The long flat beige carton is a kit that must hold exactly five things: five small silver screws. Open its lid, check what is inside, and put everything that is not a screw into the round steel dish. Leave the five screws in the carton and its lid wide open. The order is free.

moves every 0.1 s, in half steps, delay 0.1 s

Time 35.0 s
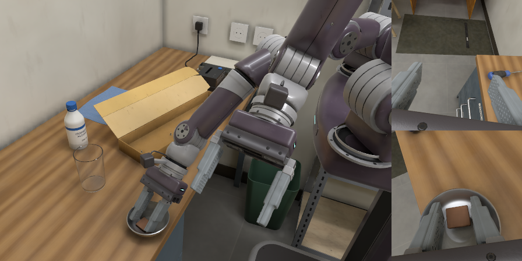C535 R480648367455570444423500563039e556566423 L518584324456562435417500556093e574486368

hold
hold
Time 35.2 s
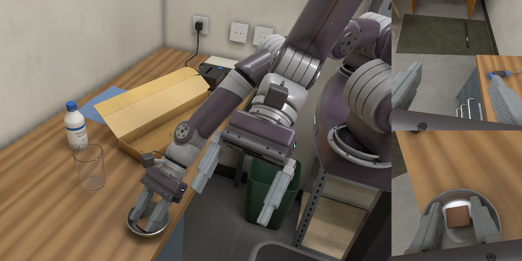C535 R480648367455570444423500563039e556566423 L518584324456562435417500556093e574486368

R505486503
R508472508
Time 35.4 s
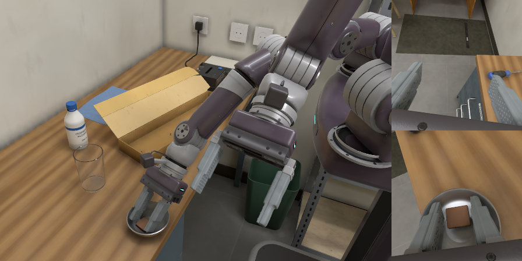C535 R480648367455570444423500563039e556566423 L518584324456562435417500556093e574486368

R513454517
R516444528
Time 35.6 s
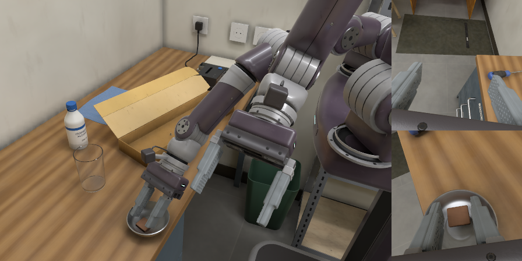C535 R480644368455570444423500563039e556562423 L518584324456562435417500556093e574486368

R521452554
R525472579
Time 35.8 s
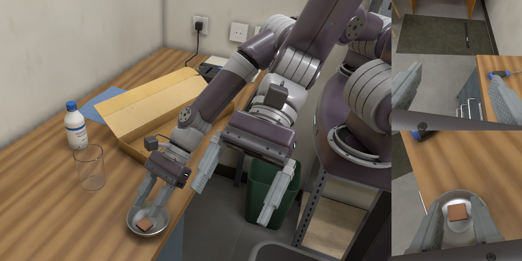C535 R482637373454569444423500563039e557552426 L518584324456562435417500556093e574486368

R525486596
R526492602
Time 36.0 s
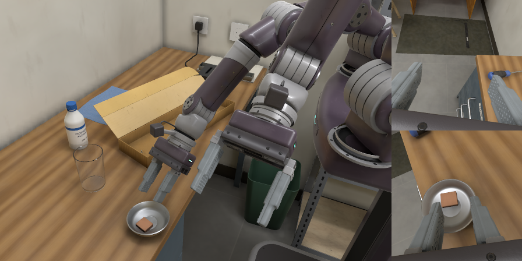C535 R484636381454569444423500563039e557549429 L518584324456562435417500556093e574486368

R528496605
R526496602
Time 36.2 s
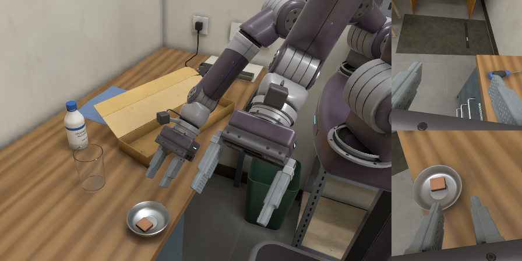C535 R487635392454569444423500563039e558545435 L518584324456562435417500556093e574486368

R526496602500500498500
R526494604500500498497
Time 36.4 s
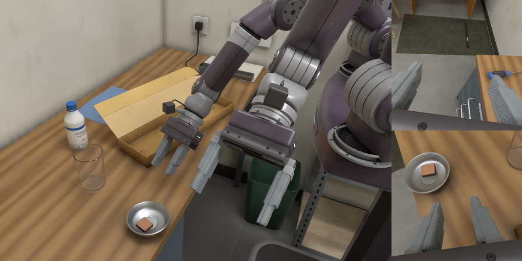C535 R489635403454569444423500564039e559542442 L518584324456562435417500556093e574486368

R526494604500500498497
R525496606
